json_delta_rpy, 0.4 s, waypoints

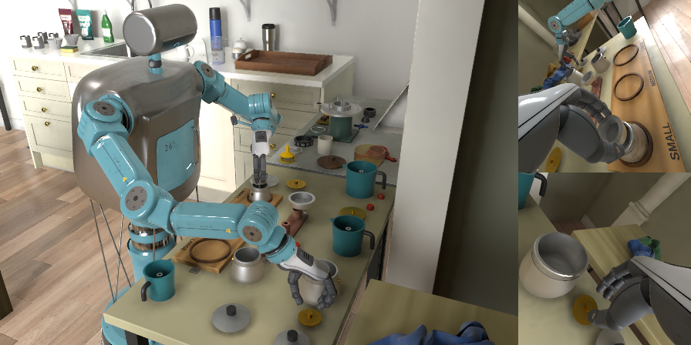R 714 -348 55, 0 0 -100, 96 26 0, 29, tips 15 25 124, 24 69 125, 7 69 125. L 395 76 101, 0 -1 -100, -50 87 -1, 46, tips 15 -15 124, 24 -76 126, 6 -77 126. Base. Camera 961 -1095 740, -39 81 -44, 90 43 -2

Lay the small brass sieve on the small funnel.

{"right": {"position": {"x": 0.0, "y": -0.1, "z": -0.4}, "grip": 0.30, "thumb": {"thumb_x": 0.0, "thumb_y": 0.1, "thumb_z": 0.0}, "index": {"index_x": 0.0, "index_y": -0.1, "index_z": -0.4}, "middle": {"middle_x": 0.0, "middle_y": 0.1, "middle_z": 0.0}}, "left": {"position": {"x": 0.4, "y": -0.3, "z": -1.5}, "rotation": {"roll": 0.4, "pitch": -0.1, "yaw": 0.0}, "grip": 0.32, "thumb": {"thumb_x": 0.0, "thumb_y": -3.2, "thumb_z": 0.2}, "index": {"index_x": -0.9, "index_y": 0.5, "index_z": 0.0}, "middle": {"middle_x": 0.0, "middle_y": 3.3, "middle_z": -0.8}}, "base": {"forward": -0.1, "left": -0.1, "turn_left": 0.0}}
